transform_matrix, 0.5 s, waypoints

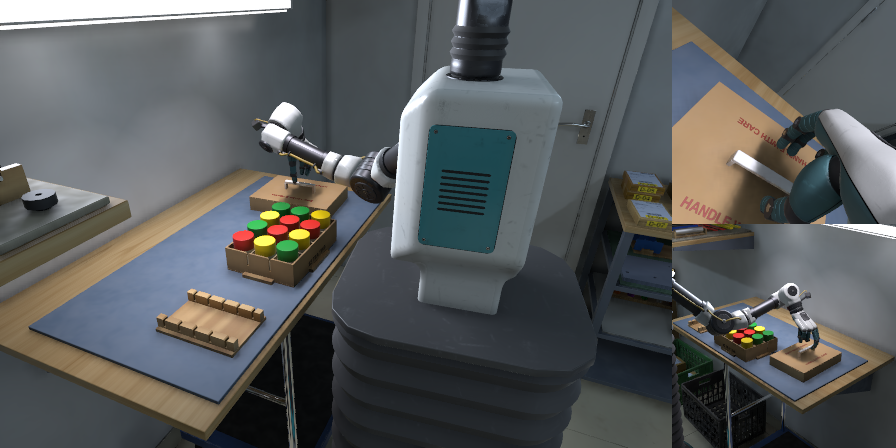R 457 -602 107, 0 1 -100, -8 -100 -1, 55, tips 15 12 125, 23 81 126, 6 82 126, -10 40 66, -22 39 60. Base. Camera -1 590 603, 24 -85 -46, -96 -28 1
matrix: 0.997 -0.075 -0.003 0.457 -0.075 -0.997 0.008 -0.602 -0.003 -0.008 -1.000 0.107; gripper: 0.055; thumb: 0.015 0.012 0.125; index: 0.023 0.081 0.126; middle: 0.006 0.082 0.126; ring: -0.010 0.040 0.066; little: -0.022 0.039 0.060
base: 0.000 0.000 0.000

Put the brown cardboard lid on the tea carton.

matrix: 0.997 -0.073 -0.003 0.457 -0.073 -0.997 0.004 -0.603 -0.004 -0.004 -1.000 0.101; gripper: 0.044; thumb: 0.015 0.017 0.125; index: 0.023 0.076 0.126; middle: 0.006 0.075 0.126; little: -0.021 0.039 0.060
